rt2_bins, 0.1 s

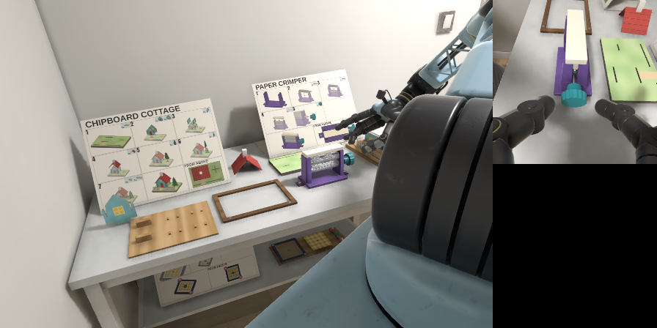R 491 -600 100, 36 71 -61, 90 -44 2, 48, tips 0 -36 175, 30 106 171, 0 35 178, -30 110 169. Camera 26 262 513, 70 -56 -44, -66 -74 -10

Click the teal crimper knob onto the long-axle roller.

0 127 126 142 128 128 128 167 128 128 128 128 130 126 128 128 128 128 129 127
